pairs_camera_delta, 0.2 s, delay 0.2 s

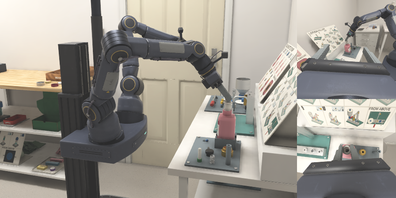R 312 -8 1210, 62 77 14, -13 27 -95, 24. L 214 -253 1584, 18 32 -93, -96 27 -10, 110. Base. Camera 519, -2 -97 -26

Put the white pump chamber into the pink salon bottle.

R: position x=+0 y=+28 z=+8 grip=-10 | L: position x=+0 y=+0 z=+0 rotation rx=+0.0 ry=+0.0 rz=-0.1 | base forward=+0 left=+0 turn_left=+0.0
